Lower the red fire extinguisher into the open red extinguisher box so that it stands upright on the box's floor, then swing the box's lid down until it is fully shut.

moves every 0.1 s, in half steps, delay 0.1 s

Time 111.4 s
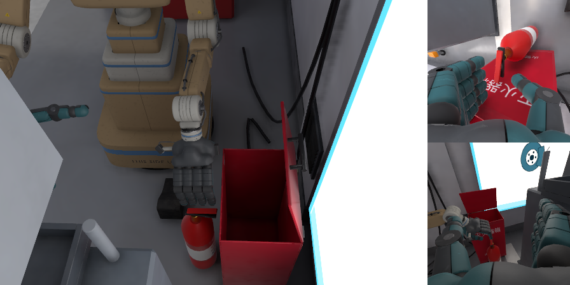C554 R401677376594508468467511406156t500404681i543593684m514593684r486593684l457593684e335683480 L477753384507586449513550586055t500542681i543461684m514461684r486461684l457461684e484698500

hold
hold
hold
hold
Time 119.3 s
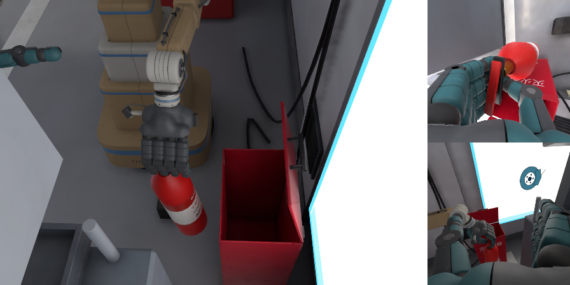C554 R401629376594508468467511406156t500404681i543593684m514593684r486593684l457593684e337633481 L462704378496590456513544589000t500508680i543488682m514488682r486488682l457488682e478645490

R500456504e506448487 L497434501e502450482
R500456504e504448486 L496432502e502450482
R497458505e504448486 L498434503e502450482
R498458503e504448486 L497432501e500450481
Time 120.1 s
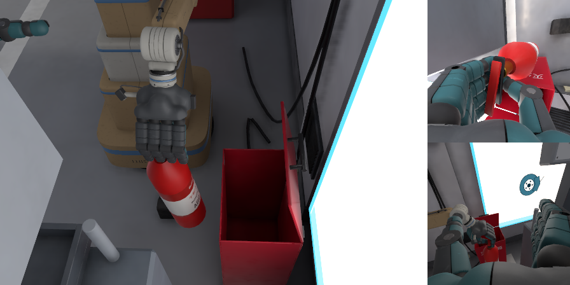C554 R401612376594508468467511406156t500404681i543593684m514593684r486593684l457593684e337616481 L462688378495590457512543589000t500508680i543488682m514488682r486488682l457488682e478628490

R497460505e504450486 L496434502e501452484
R498460503e505450484 L497434501e501452484
R500464504e505452484 L497440501e501454484
R500470504e507452485 L498448503e501454484
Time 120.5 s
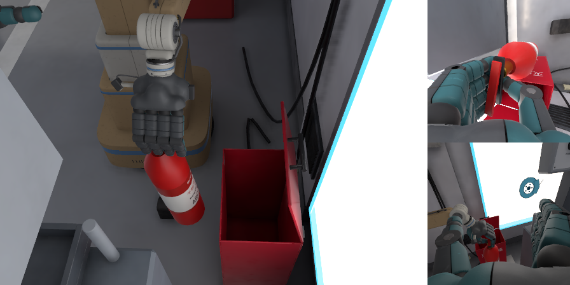C554 R401604376594508468467511406156t500404681i543593684m514593684r486593684l457593684e337608481 L462680378495590457513544589000t500507680i543488682m514488682r486488682l457488682e478620490

R498478506e506458487 L498456503e499460483
R498486506e504472486 L497464501e500472478
hold
hold
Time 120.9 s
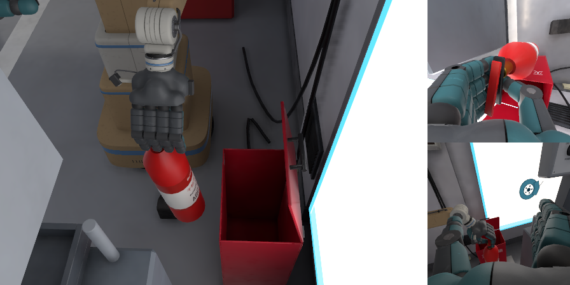C554 R401602376594508468467511406156t500404681i543593684m514593684r486593684l457593684e338604482 L462678378495590457513543589000t500508680i543488682m514488682r486488682l457488682e478616490

hold
hold
L498466503
L498456503502496501500
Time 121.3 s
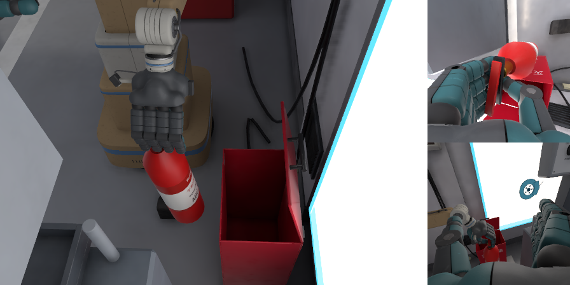C554 R401602376594508468467511406156t500404681i543593684m514593684r486593684l457593684e338604482 L462678378495590457513543589000t500508680i543488682m514488682r486488682l457488682e478616490

L496442502503490502500
L494424501502484504500
L493412500502478504500
L493398500504472505500
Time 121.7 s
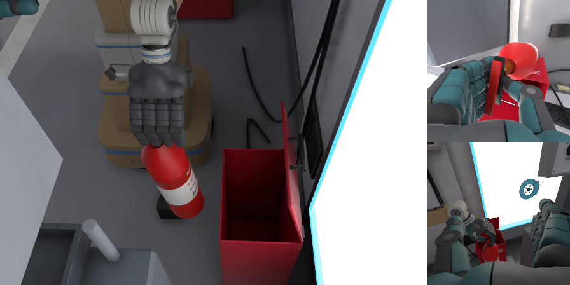C554 R401602376594508468467511406156t500404681i543593684m514593684r486593684l457593684e338604482 L462669378499590457501543590000t500508680i543488682m514488682r486488682l457488682e477616490

L493386500506470506500
L494378498505468508500
L496380500505466508500
L499386502506466506500
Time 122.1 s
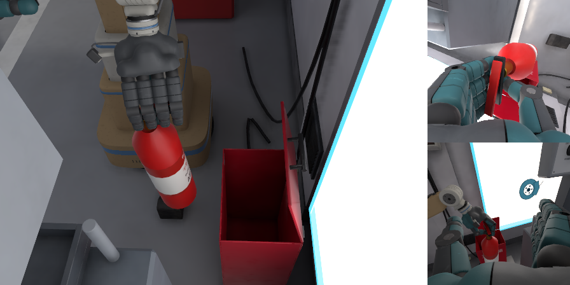C554 R401602376594508468467511406156t500404681i543593684m514593684r486593684l457593684e338604482 L462648378506591459473541587000t500508680i543488682m514488682r486488682l457488682e474613485

L504390500506466506500
L513402501505466508500
L522410502505464508500
L531420503504466505500
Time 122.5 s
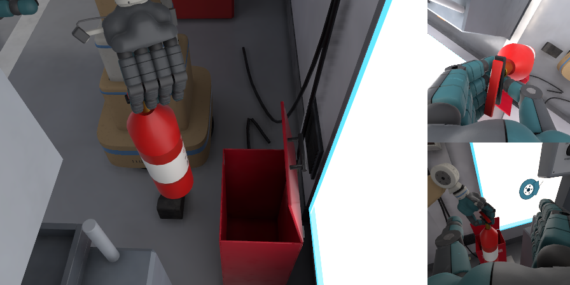C554 R401602376594508468467511406156t500404681i543593684m514593684r486593684l457593684e338604482 L465634378512592463452538579000t500508680i543488682m514488682r486488682l457488682e475608477

L538428503504466505500
L546440506503466507500
L552448505503466507500
L561458506504466505500
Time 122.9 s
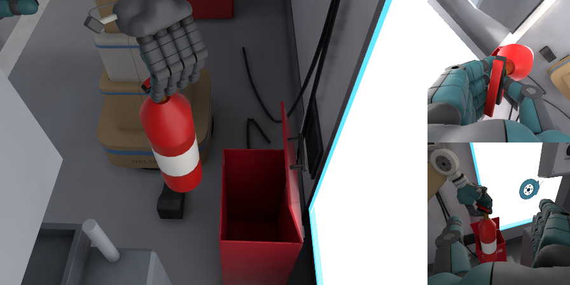C554 R401602376594508468467511406156t500404681i543593684m514593684r486593684l457593684e338604482 L476627379518593469431535564000t500508680i543488682m514488682r486488682l457488682e482603472

L568466506502466504500
L571470505501466506500
L571472505500466507500
L571472505500466507500
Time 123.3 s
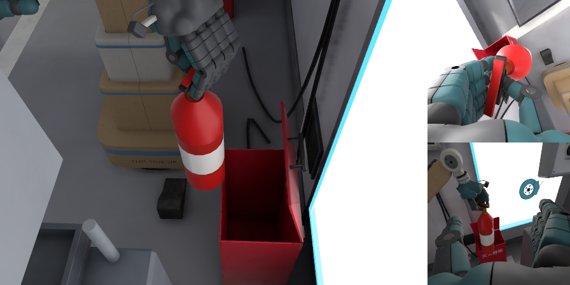C554 R401602376594508468467511406156t500404681i543593684m514593684r486593684l457593684e338604482 L493626379524594475416533543000t500508680i543488682m514488682r486488682l457488682e493600470

L571472505501466506500
L568472506501466506500
L565470506501466506500
L558470506500472504500
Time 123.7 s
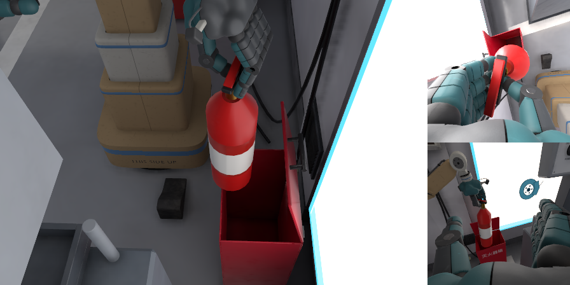C554 R401602376594508468467511406156t500404681i543593684m514593684r486593684l457593684e337604482 L509627380527595483407530520000t500508680i543488682m514488682r486488682l457488682e503595468

L549470505500476504500
L536470504500482504500
L522470502500488504500
L508470503498494503500
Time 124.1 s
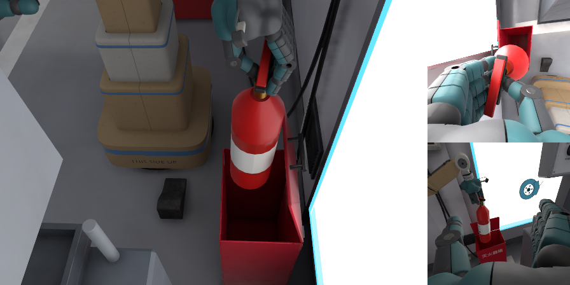C554 R401602376594508468467511406156t500404681i543593684m514593684r486593684l457593684e337604482 L519627380528595488405529506000t500508680i543488682m514488682r486488682l457488682e508591467

hold
hold
hold
hold
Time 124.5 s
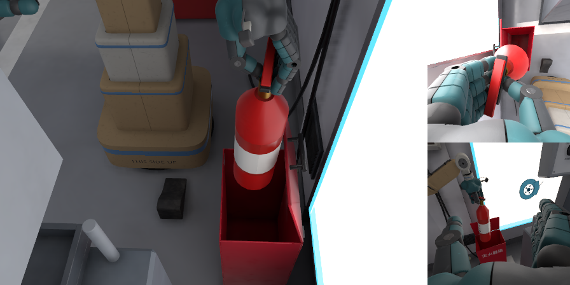C554 R401602376594508468467511406156t500404681i543593684m514593684r486593684l457593684e337604482 L520627380529595488405530505000t500508680i543488682m514488682r486488682l457488682e508591468

hold
L495470504
L493466503
hold
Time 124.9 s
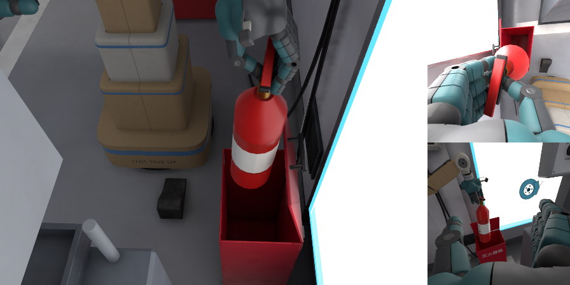C554 R401602376594508468467511406156t500404681i543593684m514593684r486593684l457593684e337604482 L520626380529595488405529505000t500508680i543488682m514488682r486488682l457488682e509591468

hold
L492472502498500503500
hold
hold
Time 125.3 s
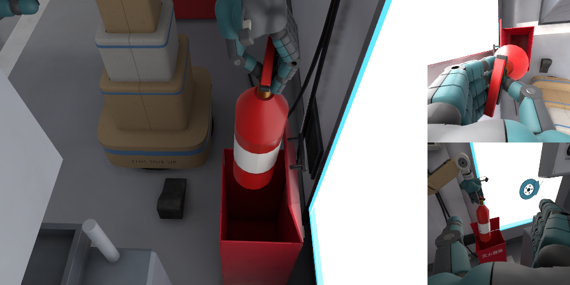C554 R401602376594508468467511406156t500404681i543593684m514593684r486593684l457593684e337604482 L519626380529595488405529505000t500508680i543488682m514488682r486488682l457488682e508591467

L492484502
L489500502
L488518504
L486528503
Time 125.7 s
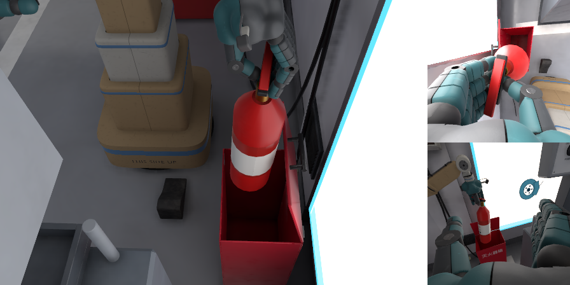C554 R401602376594508468467511406156t500404681i543593684m514593684r486593684l457593684e337604482 L519632380529595488405529505000t500508680i543488682m514488682r486488682l457488682e507593468

L484524502
L486514500
L487494501
hold
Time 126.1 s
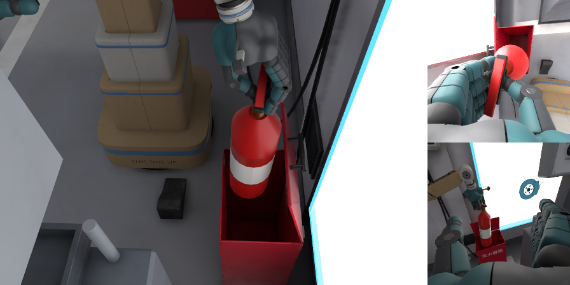C554 R401602376594508468467511406156t500404681i543593684m514593684r486593684l457593684e337604482 L517641380529595488405529505000t500508680i543488682m514488682r486488682l457488682e504596470

hold
L496470502
hold
R498500503 L496476502
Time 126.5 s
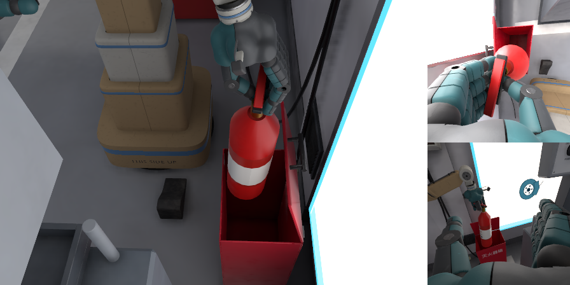C554 R401602376594508468467511406156t500404681i543593684m514593684r486593684l457593684e337604482 L517641380528595488405529505000t500508680i543488682m514488682r486488682l457488682e504596470

R498506503e506496483 L494482501e495494482
R497512505e506506483 L492490502e495504482
R497522505e506516483 L491498503e496512483
R497528505e506522483 L493504503e496518483
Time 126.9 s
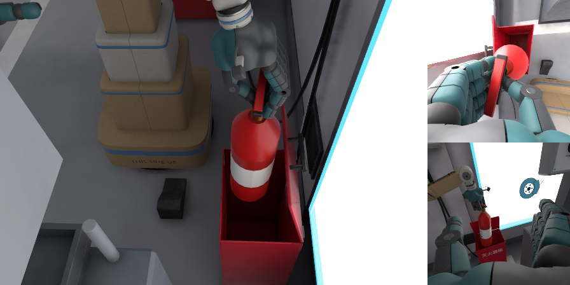C554 R401607376594508468467511406156t500404681i543593684m514593684r486593684l457593684e337608482 L517646380529595488405529505000t500508680i543488682m514488682r486488682l457488682e504600470

R497536505e506528483 L493512503e496524483
R497542505e508530484 L496518502e496528483
R497548505e508532484 L496524502498500503500e495530485
R498544503e508530484 L494522501e495528485
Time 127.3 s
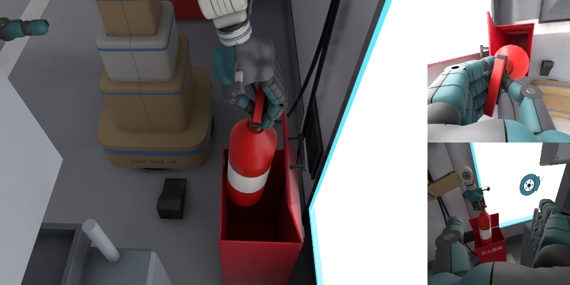C554 R401617376594508468467511406156t500404681i543593684m514593684r486593684l457593684e338617482 L517656380528595488404529505000t500508680i543488682m514488682r486488682l457488682e504609470

R498538503e506530483 L494514501e495526482
R497534505e505530484 L494508501e495526482
R496536507e505532484 L492510502e496526483
R497538505e505532484 L492514502e496528483
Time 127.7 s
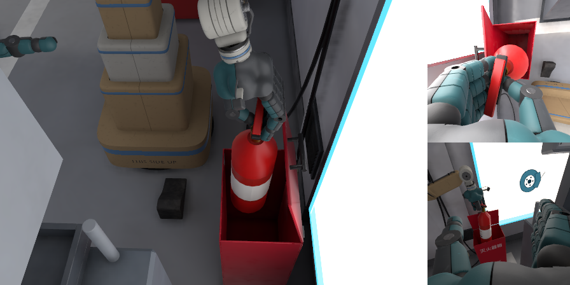C554 R401626376594508468467511406156t500404681i543593684m514593684r486593684l457593684e337627482 L517665380529595488405529505000t500508680i543488682m514488682r486488682l457488682e504619470

R498538503e506532483 L494514501e496528483
R498536503e506532483 L494510501e497526482
R500536504e505532484 L494510501e497526482
R498536506e505532484 L494510501e497528482
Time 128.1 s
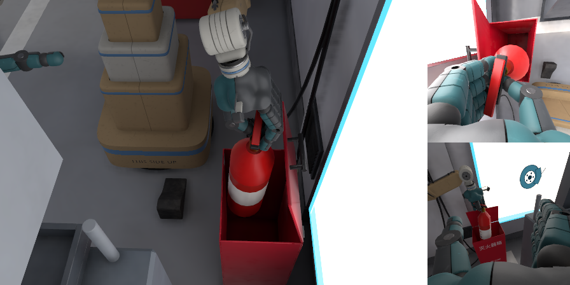C554 R401636376594508468467511406156t500404681i543593684m514593684r486593684l457593684e337636482 L517675380528595488404529505000t500508680i543488682m514488682r486488682l457488682e505629470

R497536505e505532484 L494514501e496528483
R497536505e505532484 L493510500e496528483
R498534503e505532484 L493510500e497528482
R498536503e505532484 L493510500e497528482
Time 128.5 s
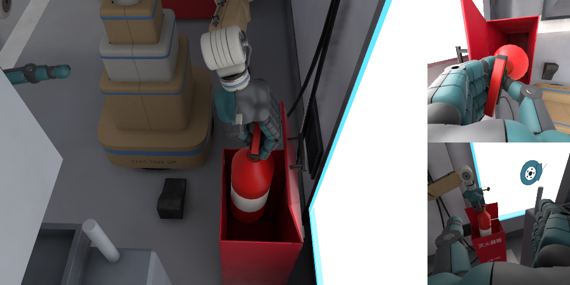C554 R401645376594508468467511406156t500404681i543593684m514593684r486593684l457593684e337646482 L517684380529595488405529505000t500508680i543488682m514488682r486488682l457488682e505638470

R497536505e505532484 L494510501e497528482
R497536505e504532486 L494512501e497528482
R498534503e505532484 L494510501e497528482
R498534503e505534484 L494510501e497528482
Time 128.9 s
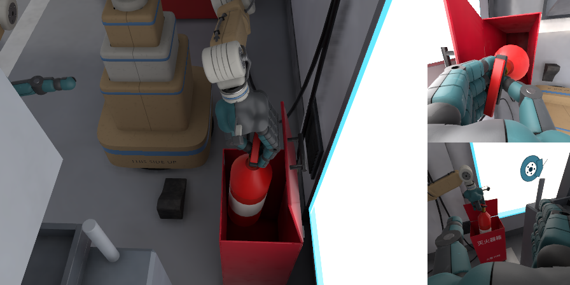C554 R401654376594508468467511406156t500404681i543593684m514593684r486593684l457593684e337655481 L517693380528595488404529505000t500508680i543488682m514488682r486488682l457488682e506647470

R498534503e504534486 L496510500e497530482
R498534503e504536486 L494510501e497530482
R498536503e504536486 L494512501e497530482
R497536505e504536486 L494512501e499530483
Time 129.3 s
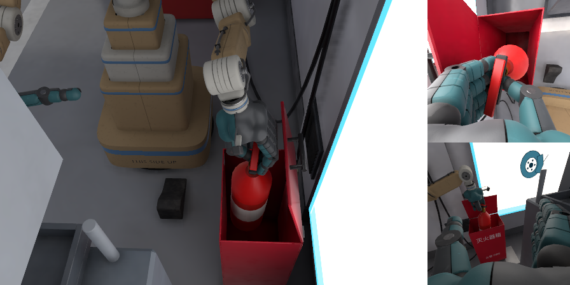C554 R401663376594508468467511406156t500404681i543593684m514593684r486593684l457593684e336665481 L517702380529595488405529505000t500508680i543488682m514488682r486488682l457488682e506657470

R500534504e504536486 L494510501e499530483
R500534504e504536486 L494510501e499530483
R498534503e504536486 L494510501e499530483
R498532503e503536485 L496508500e500530481
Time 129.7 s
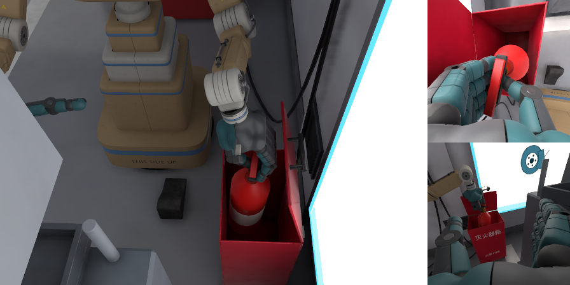C554 R401673376594508468467511406156t500404681i543593684m514593684r486593684l457593684e336675481 L517711380528595488404529505000t500508680i543488682m514488682r486488682l457488682e507667469

R498528503e503538485 L494502498e501530479
R498518503e500532486 L493494500e501524479
R498510503e501518487 L493486500e497516486
hold
